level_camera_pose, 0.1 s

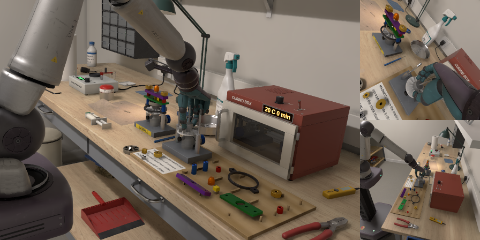R 47 350 1054, -1 100 0, 45 1 90, 33, tips 15 23 124, 23 71 125, 6 71 125, -10 40 63, -21 39 59. Base. Camera 456, 2 31 95, 100 -7 0
R512587514499600500545501590033t500500500i500500500m500500500r500500500l500500500 B500500500

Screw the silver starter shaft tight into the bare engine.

R512587514500600500516500599033t500499500m499500499r500500501l500500501
